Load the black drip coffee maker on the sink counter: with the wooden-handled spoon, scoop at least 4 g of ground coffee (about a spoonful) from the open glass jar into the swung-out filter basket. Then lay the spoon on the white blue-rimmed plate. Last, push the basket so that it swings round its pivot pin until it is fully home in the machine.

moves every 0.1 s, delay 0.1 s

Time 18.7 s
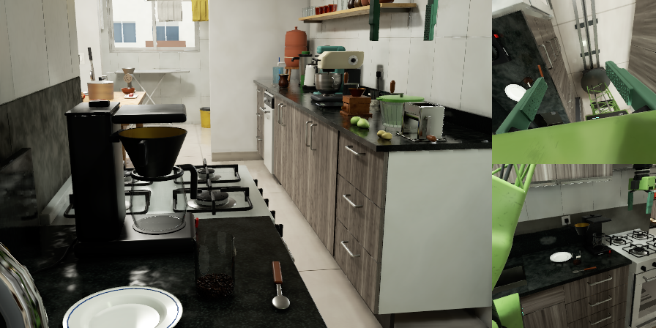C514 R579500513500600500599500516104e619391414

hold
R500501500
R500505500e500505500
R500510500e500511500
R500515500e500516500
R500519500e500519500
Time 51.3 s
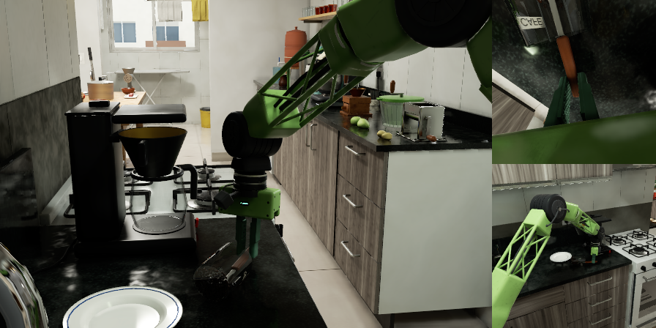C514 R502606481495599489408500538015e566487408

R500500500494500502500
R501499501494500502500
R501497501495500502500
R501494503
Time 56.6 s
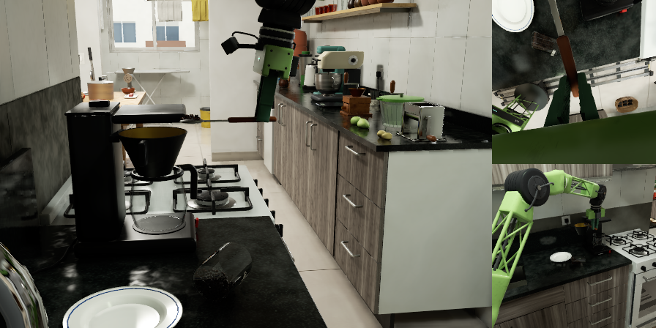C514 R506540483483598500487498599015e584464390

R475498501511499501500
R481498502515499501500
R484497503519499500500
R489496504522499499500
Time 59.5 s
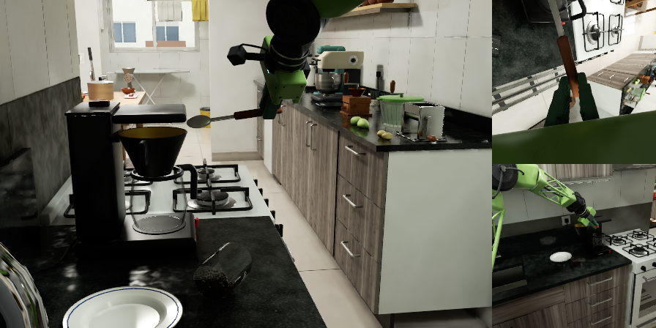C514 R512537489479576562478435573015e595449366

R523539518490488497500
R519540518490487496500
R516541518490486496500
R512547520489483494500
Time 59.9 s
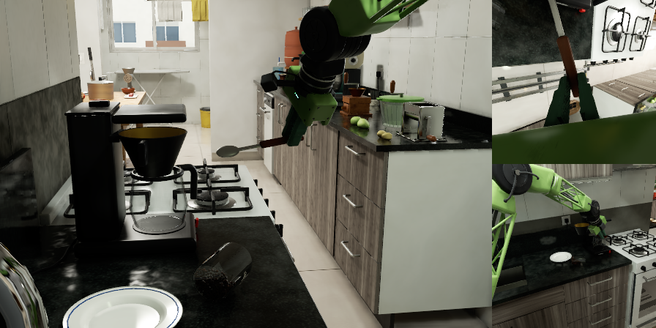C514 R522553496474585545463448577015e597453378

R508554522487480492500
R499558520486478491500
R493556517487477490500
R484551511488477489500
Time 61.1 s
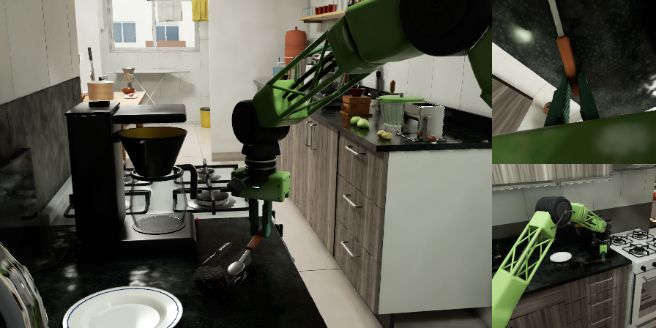C514 R508602497500600501408500539015e569489412

R490503475499500500500
R492503478497500501500
R493506482494500503500
R494510487493500503500
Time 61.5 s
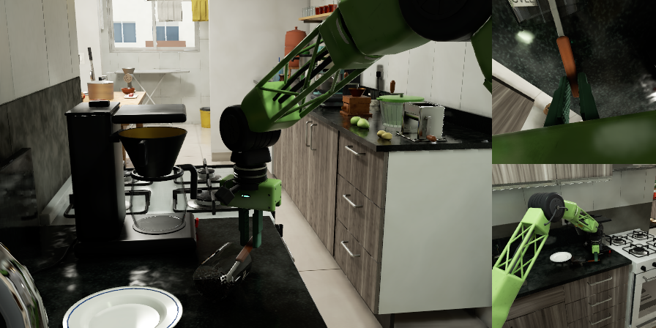C514 R503603486500600500408500539015e566485406

R496509492494500503500
R498505495495500502500
R500502498496500501500
R500502500497500501500
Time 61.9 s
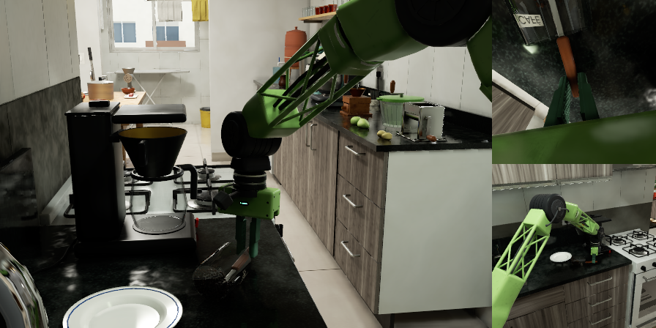C514 R502606482496599491408500539015e566487408

R500501500496500502500
R500500500494500503500
R500498501494500503500
R501496502495500502500
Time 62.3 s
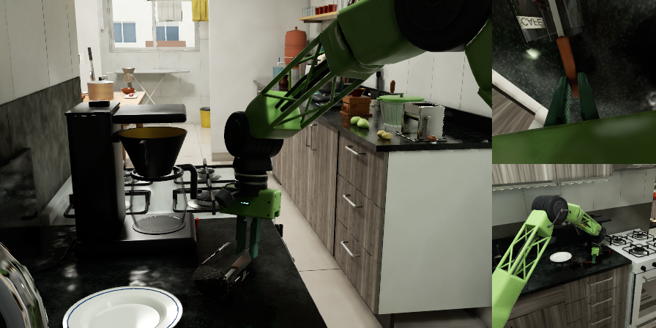C514 R501607481494599485408500538015e566488410

R501493502
R502492504500500500500
R503490506502500499500
R503491507503500499500
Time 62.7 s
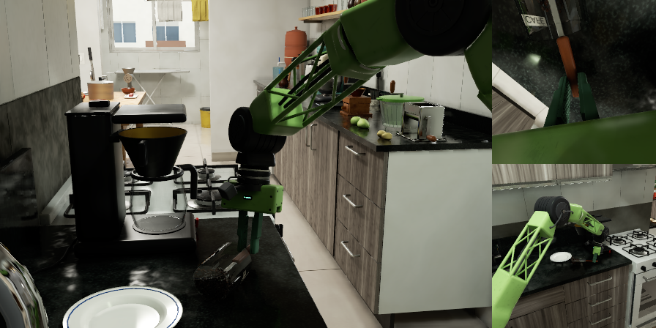C514 R502604483492598481408500538015e568489412

R501494505502500499500
R502496502501500499500
R504499500
hold
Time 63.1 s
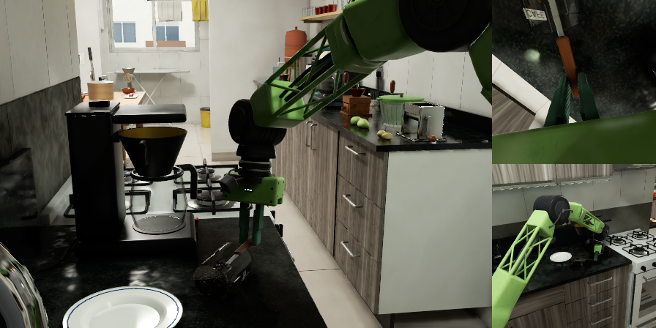C514 R503601485493598484408500538015e568488411

R496500502
R492500503
R498500501
R503500499
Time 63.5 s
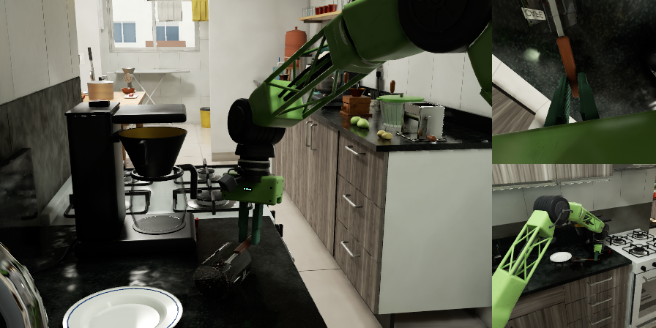C514 R502601485494598484408500538015e568489411

R503499498
hold
R500500500
hold
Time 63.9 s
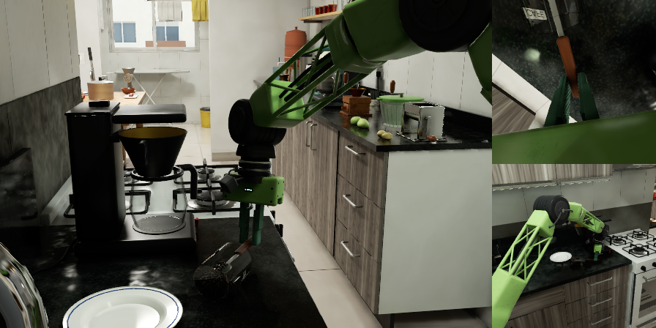C514 R503601485494598484408500538015e568488411

hold
hold
R501500503
R503500506
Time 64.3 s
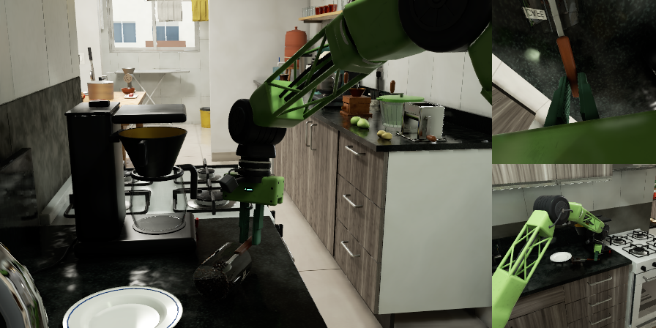C514 R503601485494598484408500538015e568488411

R506499513
R508499519
R510499525
R511499528
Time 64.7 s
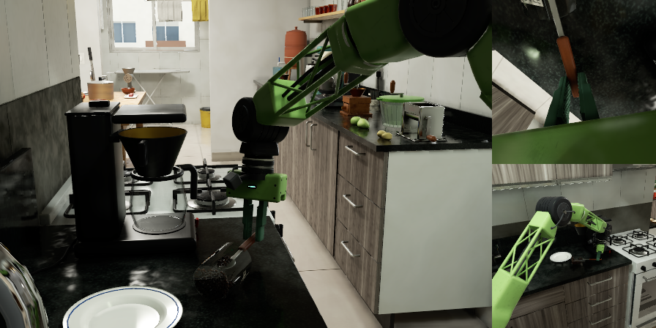C514 R505601490494598484408500538015e569490414

R513497528500501500500
R515495527501503500500
R516489520501507500500
R516482512500511500500
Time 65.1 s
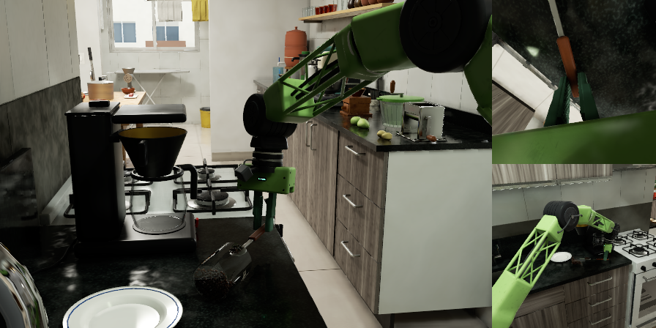C514 R511600502493598484408500540015e572495421

R516475504500514500500
R514468498500516500500
R511464494500517500500
R508463493500518500500
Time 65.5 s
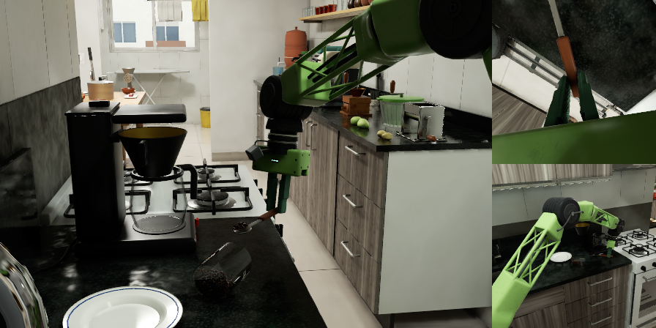C514 R517590504490599486418500557015e578489419

R505462491500517500500
R503461490500516500500
R500462489499515500500
R498463487499515500500
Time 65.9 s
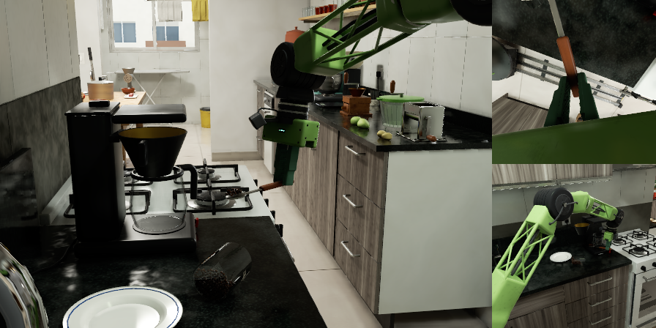C514 R520573501487599489435500576015e584480411

R496462486500516500500
R495462484500516500500
R493463482500517500500
R492465481500517500500
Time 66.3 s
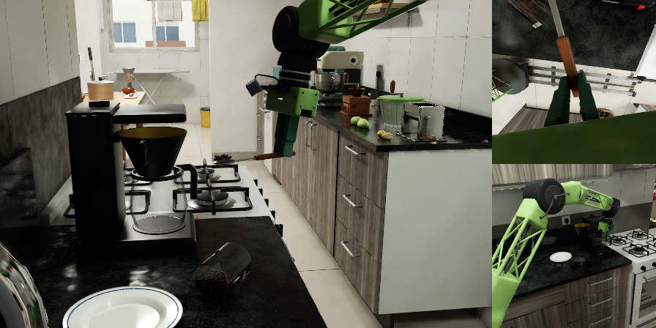C514 R518557495485599492455500589015e586472403

R490468480500517500500
R487473481500516500500
R481480483500512500500
R476486487501509500500
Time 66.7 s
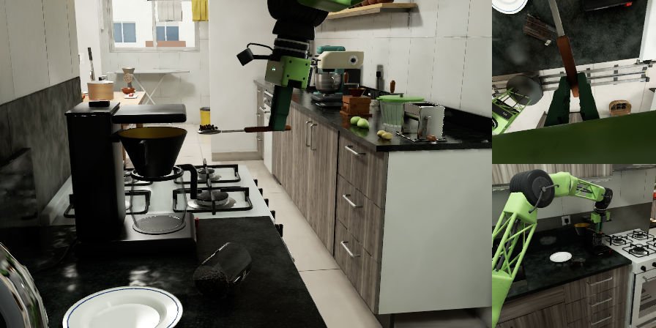C514 R514544486483599496479500598015e587465393

R472492493502505501500
R469496496504502501500
R470499500507500501500
R474499500511499500500
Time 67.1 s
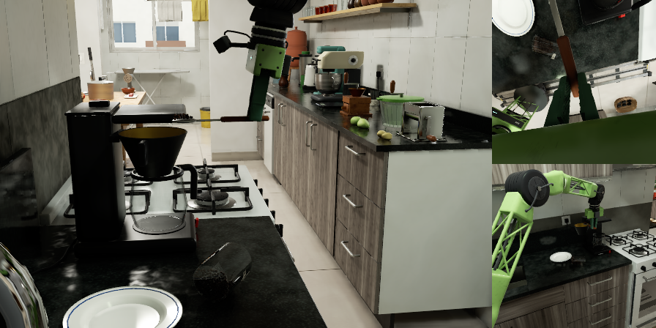C514 R503539483483598501487497599015e582465390

R480498502515499500500
R484497503519500500500
R489496505522499500500
R492495504524498499500
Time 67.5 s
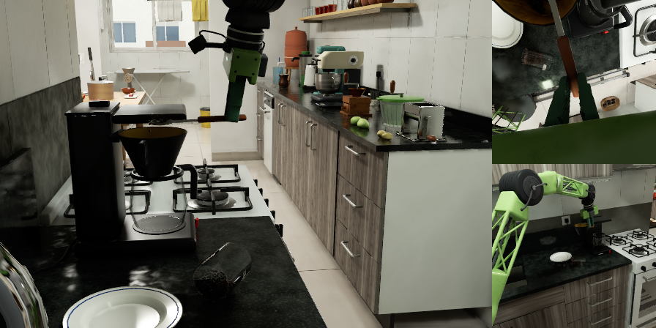C514 R493539484483596521486477596015e579463383

R495495504525498499500
R497494504525497498500
R498494503522497498500
R497495502520498499500
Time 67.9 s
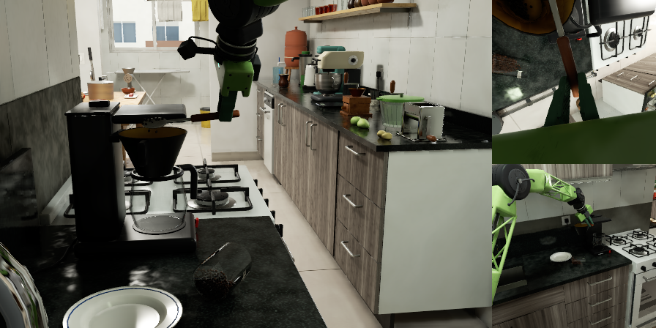C514 R491537486483584552483446582015e580457372

R498495501518498499500
R498495500517498499500
R498496501516498499500
R498497501514498499500
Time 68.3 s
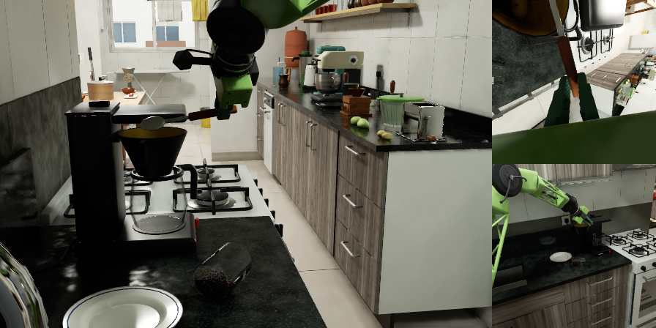C514 R490534486483567572479426564015e581454366

R498497500510499499500
R499497500507500499500
hold
R500500500501500500500
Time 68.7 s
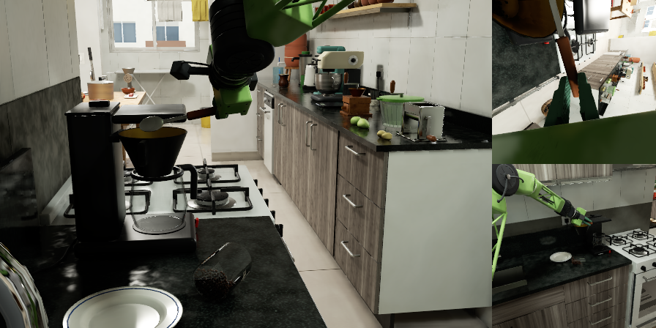C514 R489533486482555581477417551015e580454364

hold
hold
R508499500497500501500
R517498500493501501500
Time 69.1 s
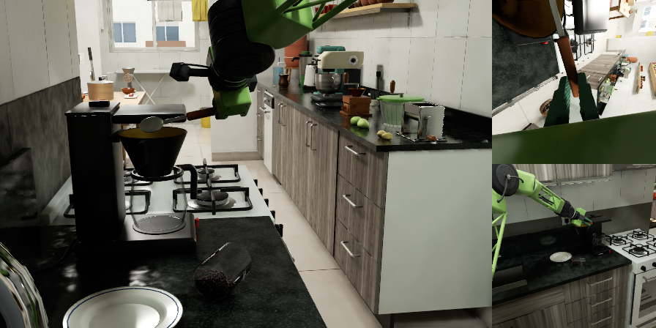C514 R489533486482555582477417551015e580454364

R529497501489502502500
R534498500487502502500
R538501501486500502500
R537509505485498501500
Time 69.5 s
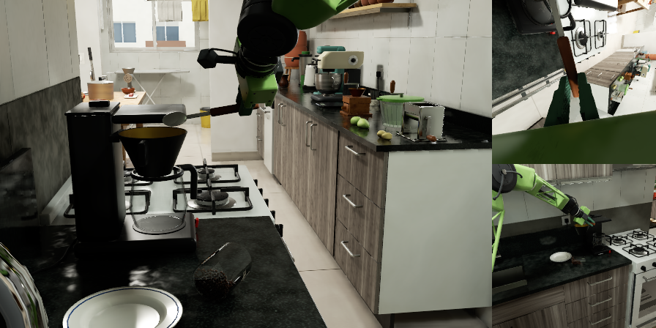C514 R501533486482567572481425564015e587451363

R537517510485496500500
R532526513487492499500
R527532515490490498500
R523538518491488497500
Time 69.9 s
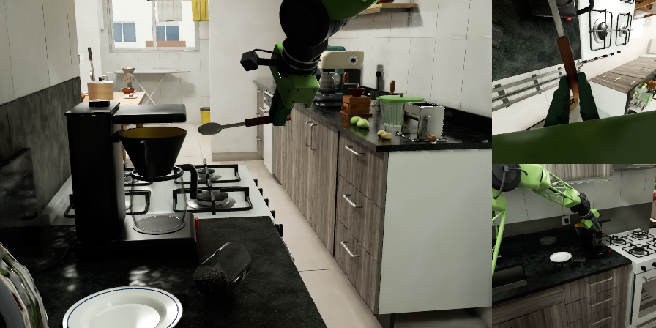C514 R516541491477579556474439575015e596449368

R520540519490487497500
R518540518490486496500
R513546519489484495500
R509553521488481493500
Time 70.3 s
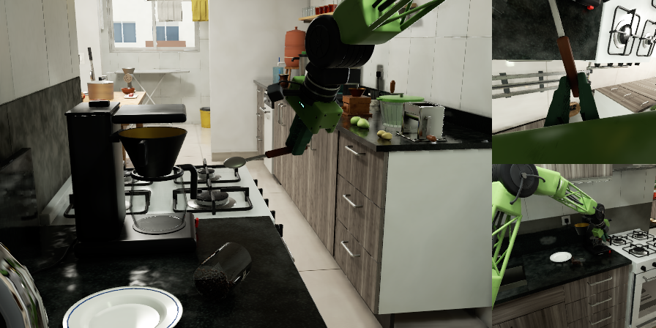C514 R524558498473588540456452576015e597455381

R502558521486479491500
R494556518486478490500
R486553513487477489500
R479550508489477487500
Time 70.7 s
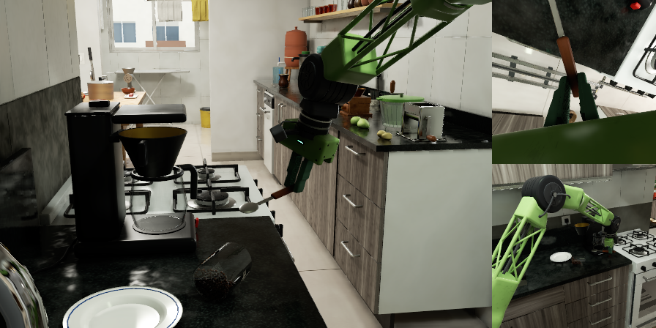C514 R524582507477596513429474566015e591470403

R475545502491477486500
R473535492495481486500
R474524482500487488500
R478511471505493491500
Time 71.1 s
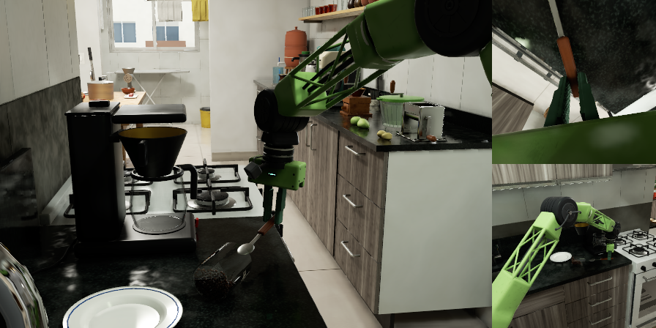C514 R513599506495600497410497543015e576490418

R483503467507497495500
R487499468505499498500
R488502471
R489503475499500500500
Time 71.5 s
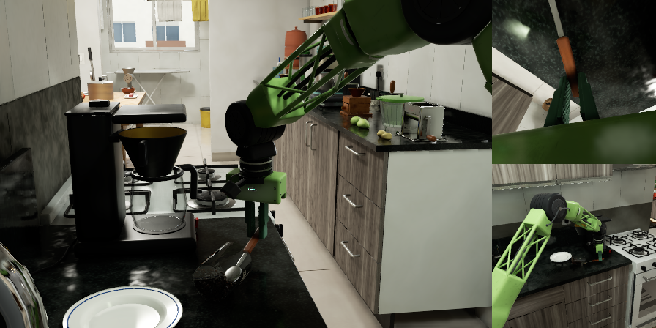C514 R506601492502600505408500538015e568486408

R491503478497500501500
R492508482493500503500
R494512485491500504500
R496511491491500504500
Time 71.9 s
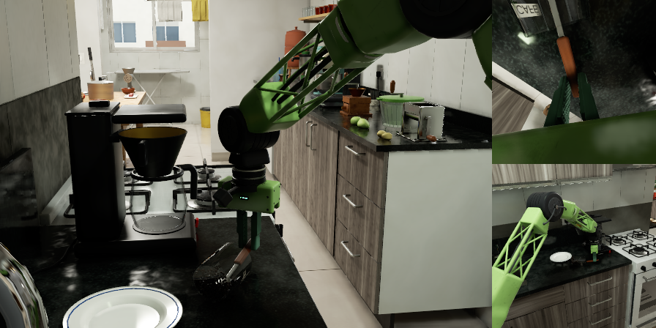C514 R502604484499600498408500538015e566484405

R497508494493500503500
R499505498495500502500
R500502499497501501500
R501500500497500501500
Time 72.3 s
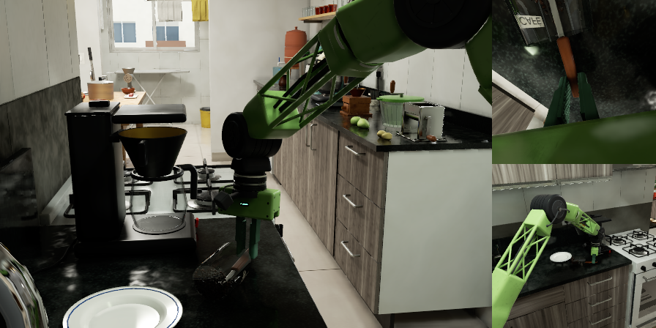C514 R502607481495599489408500538015e566487408

R500500500495500502500
R500499501494500503500
R500497501494500503500
R501493502
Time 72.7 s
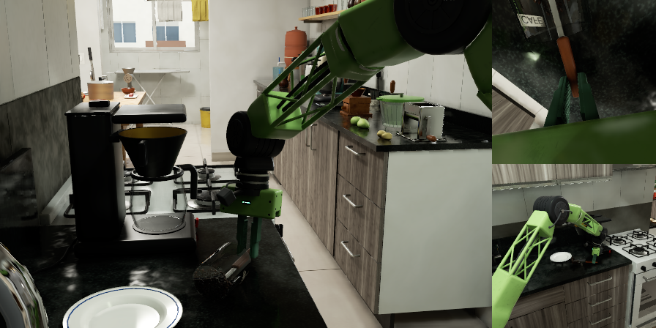C514 R502606482493598482408500538015e567489411

R502492504499500500500
R503490506501500499500
R503491507503500499500
R502493505503500499500
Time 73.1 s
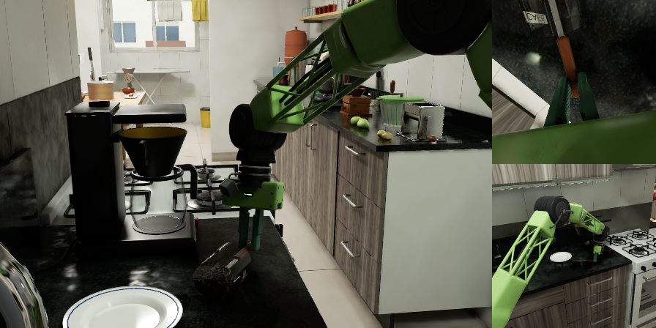C514 R503603484493598482408500538015e568489412

R502495503502500499500
R503498501
R504499499
R498500501
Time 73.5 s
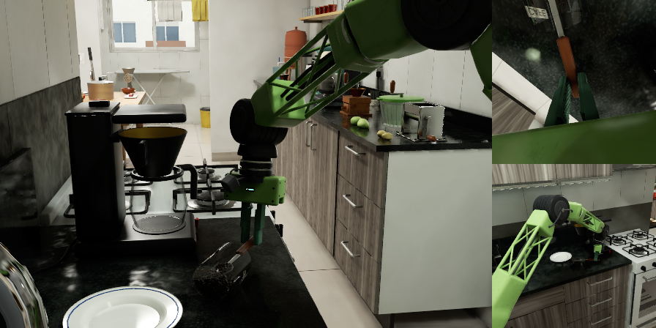C514 R504601484493599484408500538015e569488411

R493500503
R496501502
R502500499
hold
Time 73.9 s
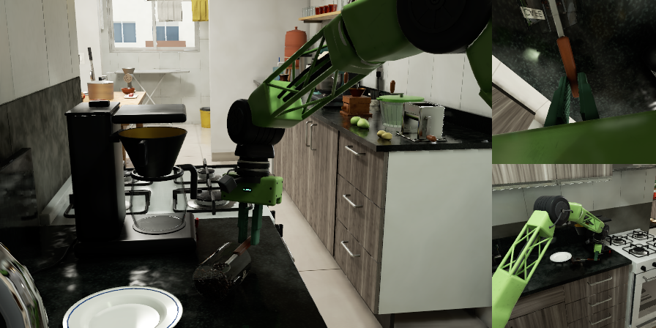C514 R503601485494599484408500538015e568489411

R501500499
hold
hold
hold
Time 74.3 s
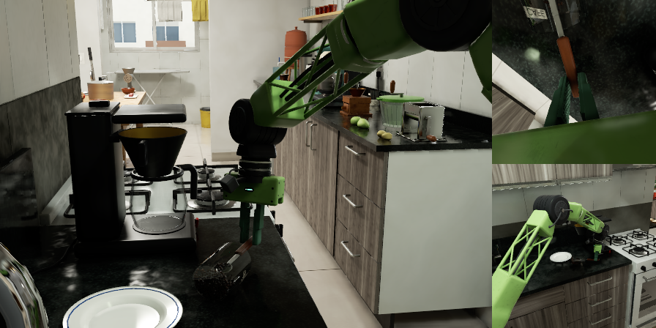C514 R503601485493599484408500538015e568488411

hold
R501500503
R503500507
R505500513
R508499518
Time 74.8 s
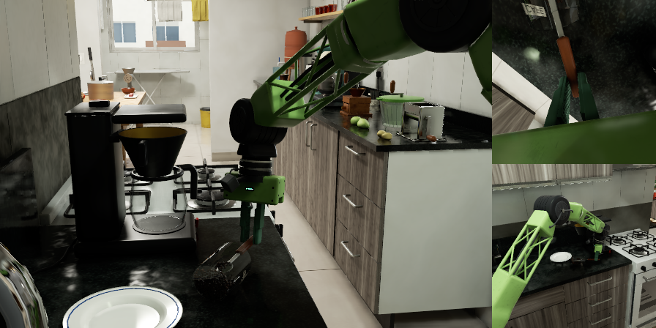C514 R504601486494599484408500538015e569489412

R510499524
R512498528
R513497529500501500500
R515495527500503500500
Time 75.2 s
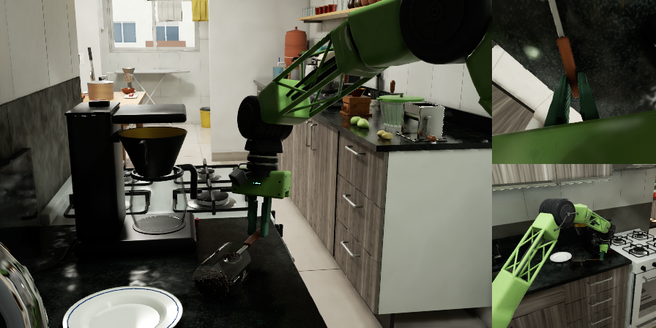C514 R508600496494598484408500538015e571493417

R515489520500507500500
R516483512500511500500
R516474504501514500500
R514468498501517500500
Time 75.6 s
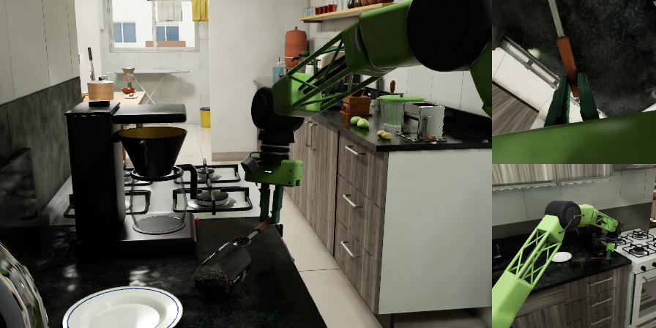C514 R514596505492598484412500547015e575494421

R511464494500518500500
R509463493499517500500
R505463491499516500500
R502461490500516500500
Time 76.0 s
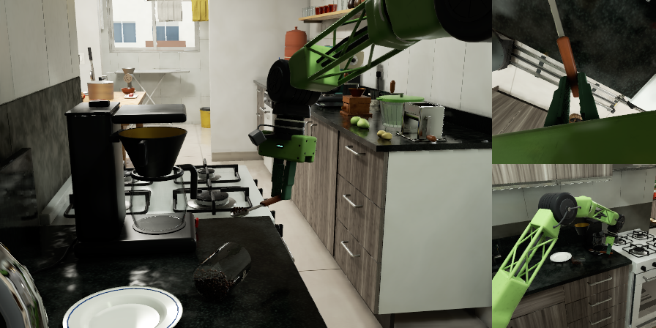C514 R519582503488598487426500568015e582484415

R499462489500516500500
R498462487500516500500
R497462486500515500500
R495462484500516500500
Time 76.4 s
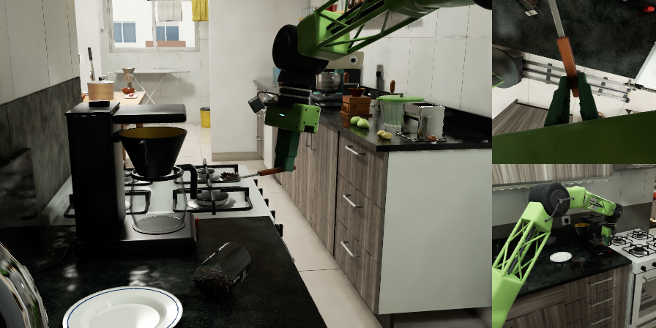C514 R519565498486598491445500583015e585476407

R493464483500517500500
R492465481500517500500
R490468480500516500500
R487472480500516500500
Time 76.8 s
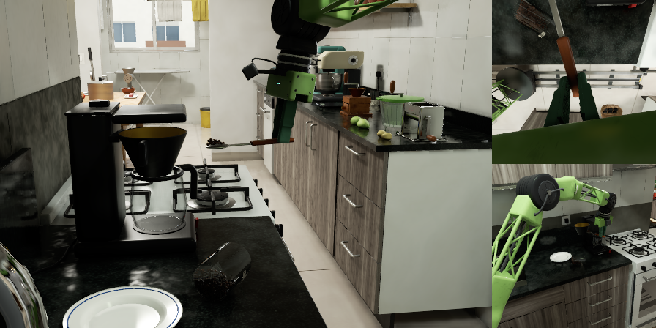C514 R517550491484599495467500594015e587468397

R481480483500513500500
R476486487501509500500
R472493493502505501500
R469497496504502501500
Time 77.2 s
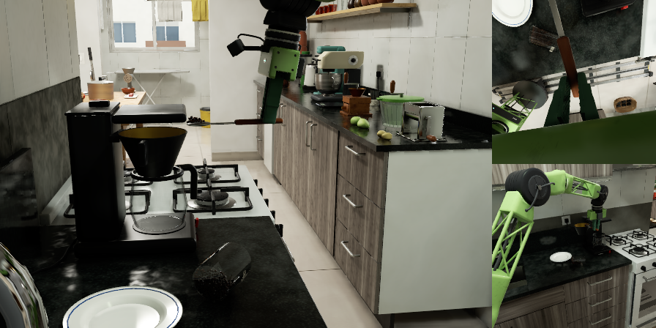C514 R509540484483599499486499599015e586464390

R470499500507500501500
R474498501511499500500
R481497502515499500500
R484497503518499500500
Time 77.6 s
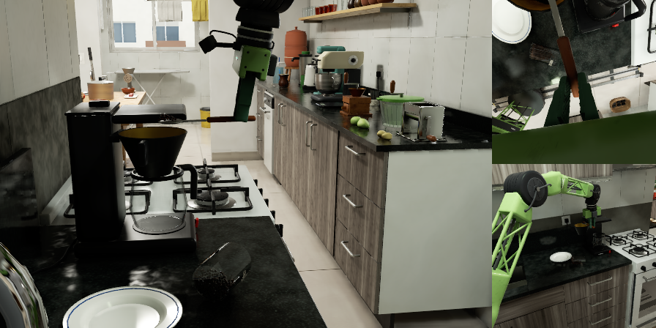C514 R497539483483598509487489599015e580465388

R489496504522499500500
R492496505524498499500
R495495504525498499500
R496494504525498498500
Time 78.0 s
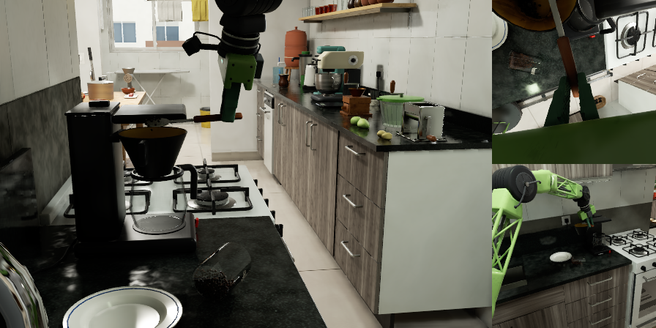C514 R492538485483591537485461591015e579460378

R497494502522497498500
R498494502520497498500
R499496502518498499500
R497496500517498499500
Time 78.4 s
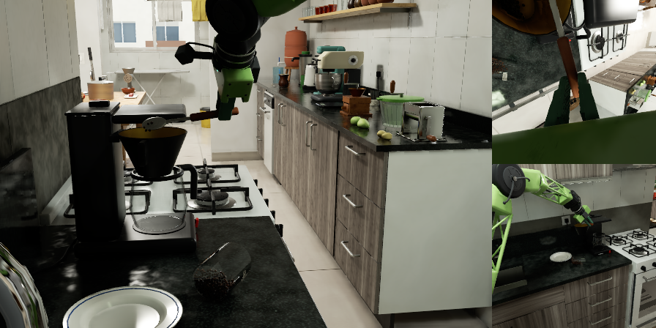C514 R490536486483576563480434573015e580455369

R498495500516498499500
R498496500514499499500
R499497500510499499500
R498498501507499500500
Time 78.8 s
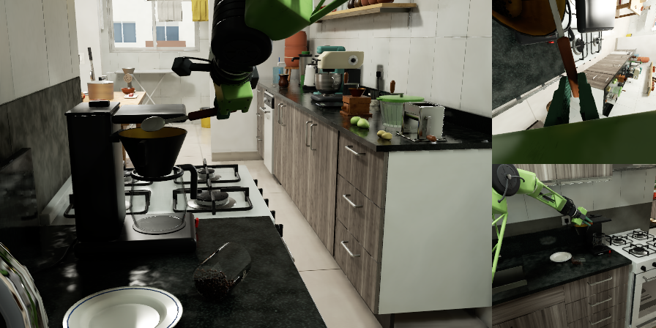C514 R489534486483559579478420556015e580454364

R500499501
R500500500501500500500
hold
hold
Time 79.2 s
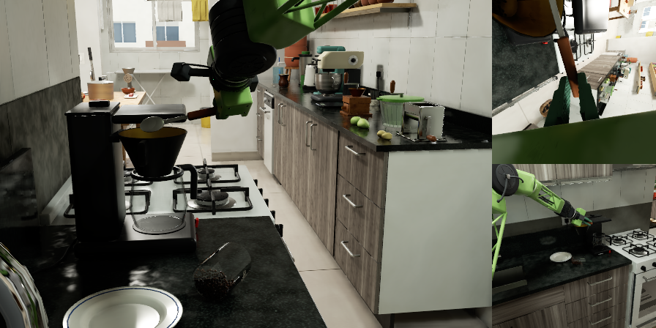C514 R489533486482554582477417550015e580454364

R508499500497501500500
R517498500493501501500
R527497500489501502500
R533498500487502502500
